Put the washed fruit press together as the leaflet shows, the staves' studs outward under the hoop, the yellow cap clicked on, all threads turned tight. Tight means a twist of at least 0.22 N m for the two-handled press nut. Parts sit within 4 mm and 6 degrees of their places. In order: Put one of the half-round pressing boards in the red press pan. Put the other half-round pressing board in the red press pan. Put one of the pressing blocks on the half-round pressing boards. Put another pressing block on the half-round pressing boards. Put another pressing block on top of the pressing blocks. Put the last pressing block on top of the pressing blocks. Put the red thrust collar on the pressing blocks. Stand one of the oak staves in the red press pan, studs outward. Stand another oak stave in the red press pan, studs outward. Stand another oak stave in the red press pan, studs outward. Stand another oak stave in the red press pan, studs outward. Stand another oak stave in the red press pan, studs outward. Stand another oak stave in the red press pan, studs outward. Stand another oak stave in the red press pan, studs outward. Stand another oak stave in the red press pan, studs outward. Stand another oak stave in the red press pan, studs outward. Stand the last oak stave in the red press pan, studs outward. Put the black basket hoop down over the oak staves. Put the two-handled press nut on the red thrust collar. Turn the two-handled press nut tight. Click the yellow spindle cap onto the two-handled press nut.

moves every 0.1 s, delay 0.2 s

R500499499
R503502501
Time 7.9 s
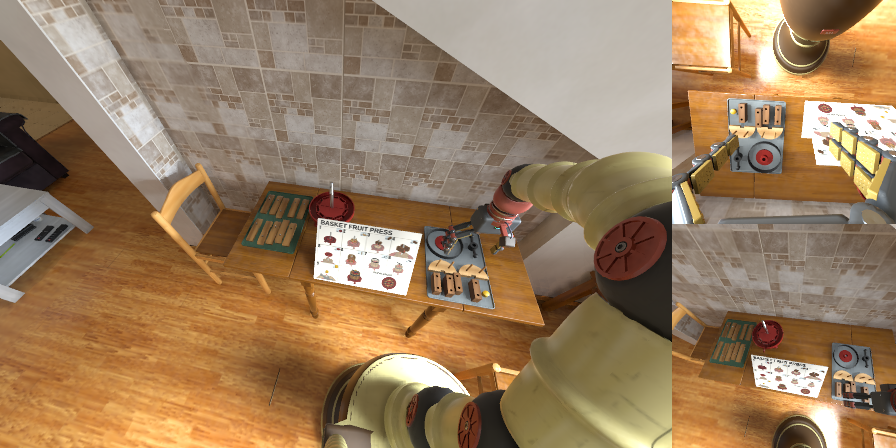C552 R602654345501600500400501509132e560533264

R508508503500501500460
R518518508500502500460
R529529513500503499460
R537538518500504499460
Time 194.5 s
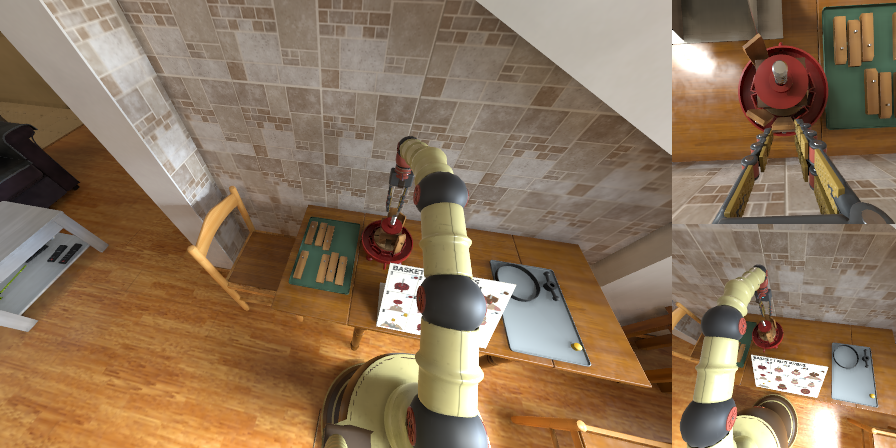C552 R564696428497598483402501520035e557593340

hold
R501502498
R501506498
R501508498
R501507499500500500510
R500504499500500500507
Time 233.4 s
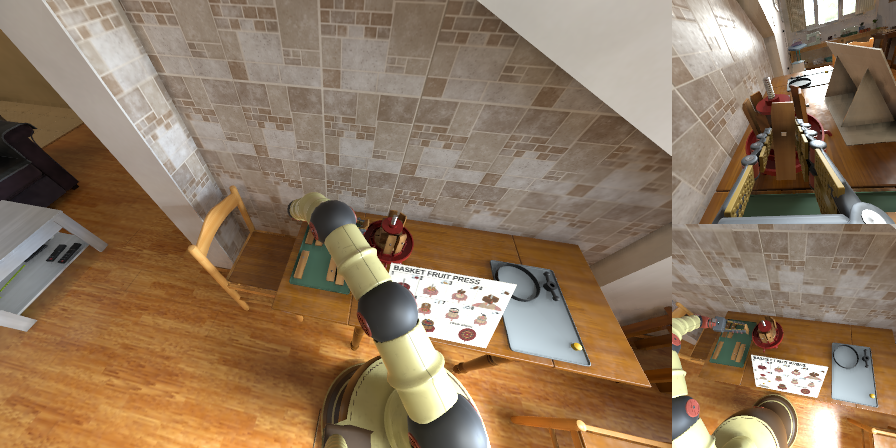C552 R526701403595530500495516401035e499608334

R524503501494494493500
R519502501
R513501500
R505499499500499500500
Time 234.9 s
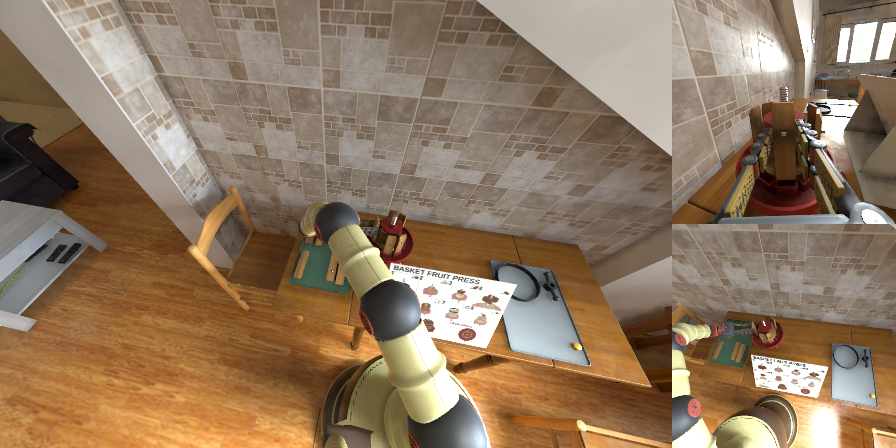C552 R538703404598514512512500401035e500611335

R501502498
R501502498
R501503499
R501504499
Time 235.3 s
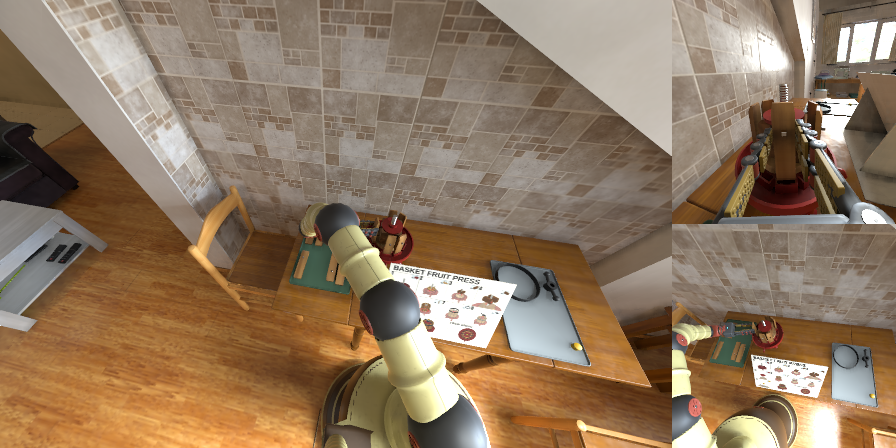C552 R538704404598514512512500401035e500612335

R501504499
R501502499
hold
hold
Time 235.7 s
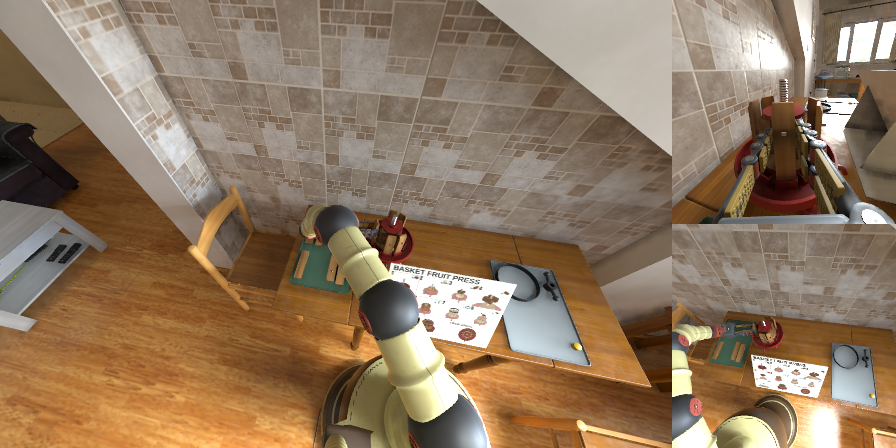C552 R538707404598514512512500401035e500614336

R501502498
R501506498
R501508499
R501507499500500500510
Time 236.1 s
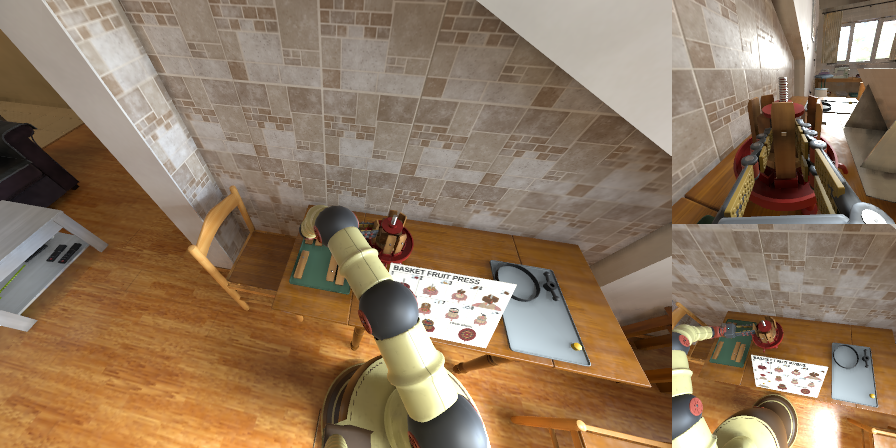C552 R538708404598514512512500401035e500615336

R501504499
hold
hold
hold
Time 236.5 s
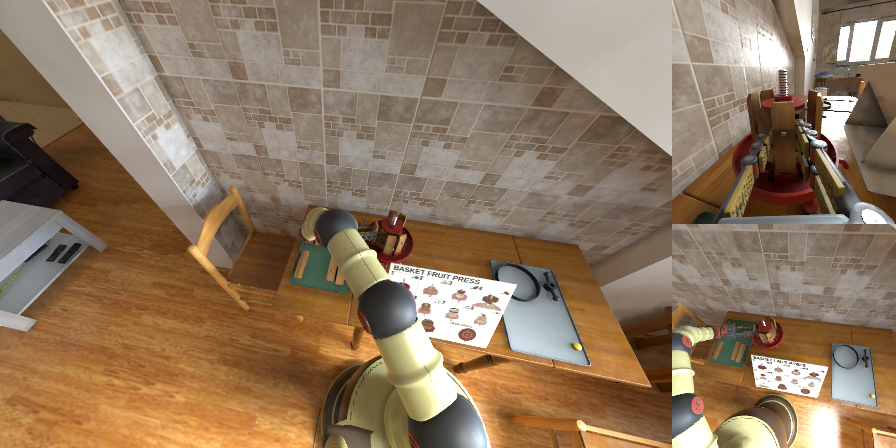C552 R538711404598514512512500401038e500618336

hold
hold
hold
hold
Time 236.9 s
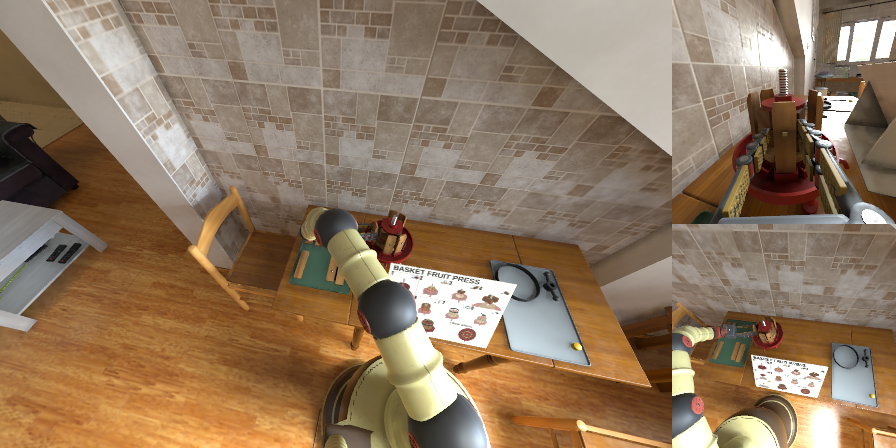C552 R538711404598514512512500401045e500619336

hold
hold
R501496498500500505500
R500493498499500511500
R500487498498500521500
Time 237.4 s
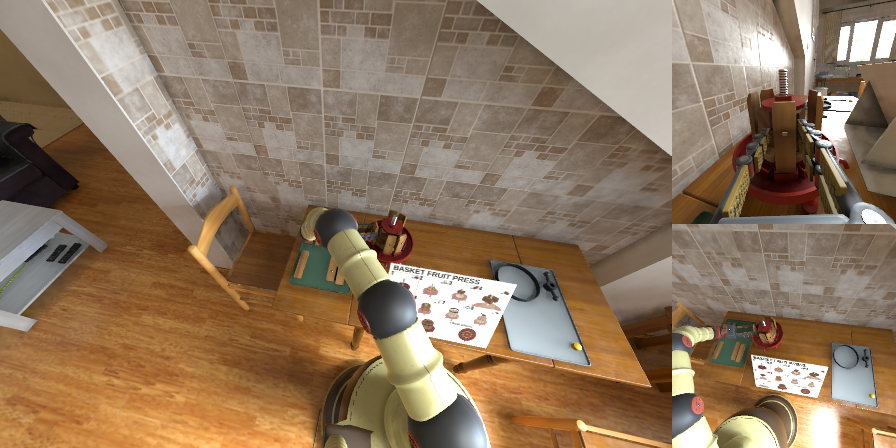C552 R538711404598514512512500401045e500619336

R500485498497501529500
R500482498497501535500
R501484498496500538500
R503485499495500540500
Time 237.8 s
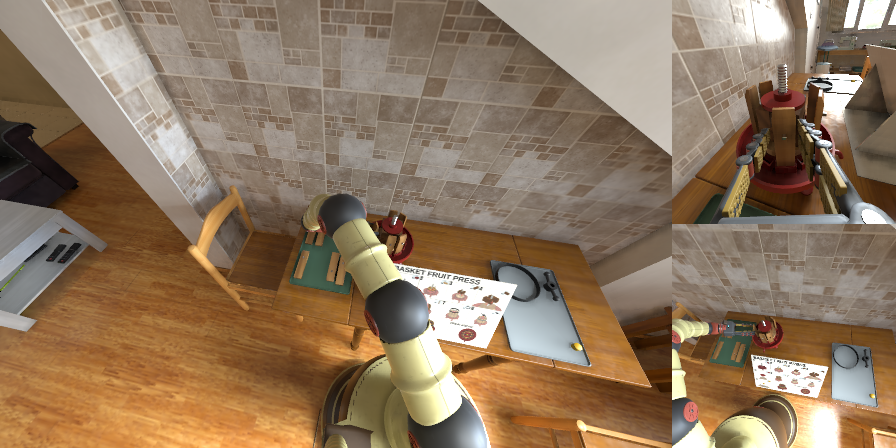C552 R538707404590541511512501401045e505599332

R504487500495501539500
R504490500495501537500
R503493500496500534500
R502495501497500526500
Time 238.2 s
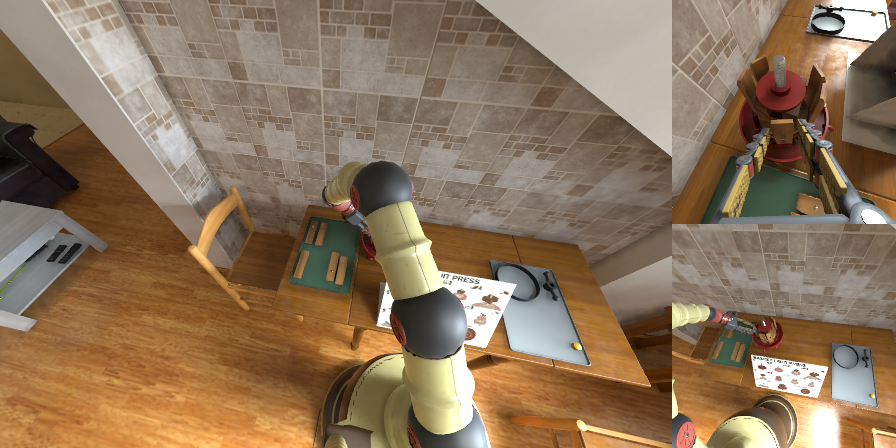C552 R538702404554584508512501401045e523572325

R502496501498500517500
R501498500
R501498499500500503500
hold
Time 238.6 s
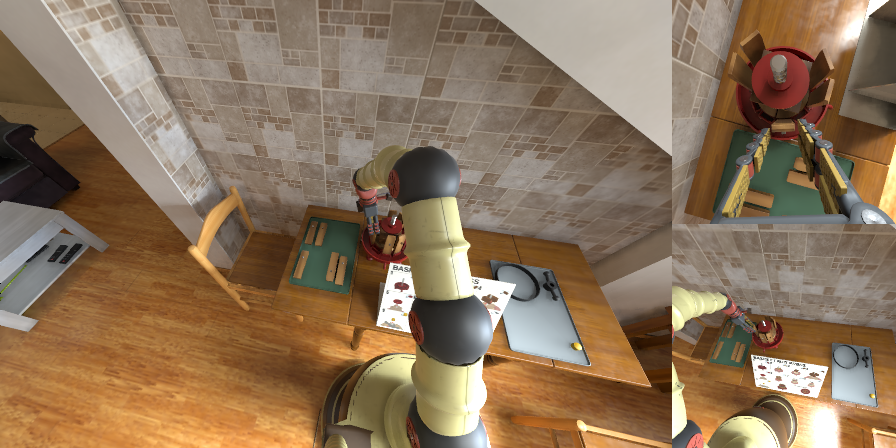C552 R538700404519598503512501401045e536564322

hold
hold
hold
hold
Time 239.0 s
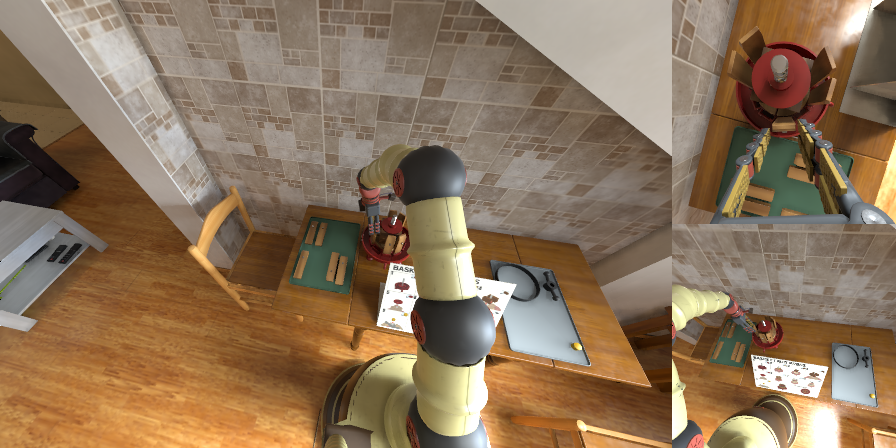C552 R539700404517598503511501401045e538564321

hold
R502498499500500500483
hold
hold
R501499498
